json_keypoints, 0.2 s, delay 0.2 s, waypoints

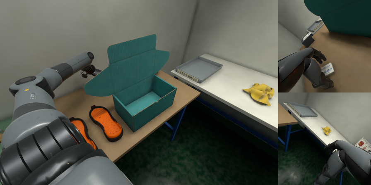R 561 -208 208, 0 0 -100, 100 0 0, 96, tips 17 -13 122, 29 106 123, 6 107 125, -18 107 121. L 440 682 54, -1 -1 -100, -92 40 1, 68, tips 17 -5 124, 27 -89 125, 6 -89 125, -16 -89 121. Base. Head 42 42. Camera 113 56 584, 55 50 -67, 67 -74 0
{"right": {"points": [561.4, -208.2, 328.1, 503.3, -208.3, 208.2, 619.3, -208.3, 208.1], "thumb": [16.8, -12.7, 121.9], "index": [29.1, 106.0, 123.5], "middle": [5.6, 107.0, 124.6], "ring": [-18.0, 106.8, 121.1]}, "left": {"points": [441.3, 682.8, 174.1, 399.8, 699.6, 54.4, 480.6, 664.7, 53.8], "thumb": [16.9, -4.6, 123.7], "index": [27.4, -88.9, 125.2], "middle": [5.6, -89.3, 124.6], "ring": [-16.4, -89.2, 121.0]}, "base": [0.0, 0.0, 0.000], "head": [0.733, 0.734]}

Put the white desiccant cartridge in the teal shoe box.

{"right": {"points": [561.3, -208.3, 328.3, 503.2, -208.2, 208.4, 619.2, -208.2, 208.3]}, "left": {"points": [457.3, 678.4, 140.1, 416.9, 696.5, 20.4, 496.2, 661.7, 19.7], "thumb": [17.0, -4.5, 123.9], "index": [27.1, -89.1, 125.1], "middle": [5.6, -90.0, 124.6], "ring": [-16.6, -88.9, 121.1]}, "base": [0.4, 0.0, 0.001]}
